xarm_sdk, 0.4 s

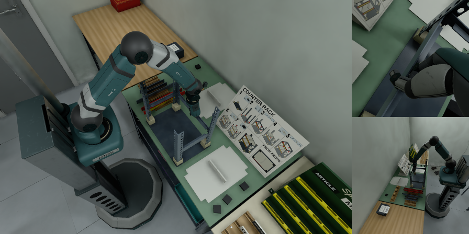R 537 -1 988, 3 60 -80, -4 -80 -60, 0, tips 50 52 113, 22 47 120, 5 40 64. Base. Camera 164 -531 1908, 25 48 -84, 88 -47 0
arm.set_servo_cartesian([537.3, -0.6, 987.9, -143.0, 0.1, -2.9])
arm.set_gripper_position(0)
arm.move_thumb(49.9, 52.4, 112.7)
arm.move_index(21.6, 46.9, 119.6)
arm.move_middle(5.5, 40.4, 64.0)
base.move(0.0, 0.0, 0.0)

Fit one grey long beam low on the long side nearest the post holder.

arm.set_servo_cartesian([536.4, 0.3, 1016.6, -143.0, 0.1, -1.8])
arm.move_thumb(49.9, 52.4, 112.6)
arm.move_index(19.1, 43.9, 120.9)
arm.move_middle(5.5, 40.6, 64.2)
